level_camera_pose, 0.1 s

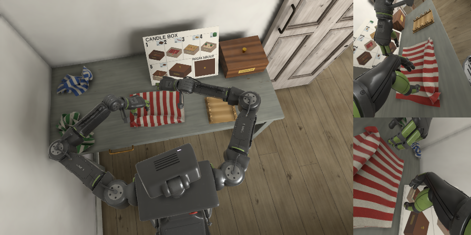R -77 1123 620, -6 90 43, -98 -12 13, 49, tips 15 15 125, 24 79 126, 6 79 126, -10 40 66, -22 39 60. L -211 1126 479, 1 100 -1, -86 1 -51, 49, tips 15 -15 125, 24 -79 126, 7 -79 126, -10 -40 66, -22 -39 59. Base. Camera 2052, -2 93 36, 100 2 0
R481781405494590543402488513049t500500500i500500500m500500500r500500500l500500500 L447781370501600499414501449049t500500500i500500500m500500500r500500500l500500500 B500500500

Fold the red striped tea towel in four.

R479780402491595528404484524049i500499500m500499500l500500499 Lm500501500r500500499
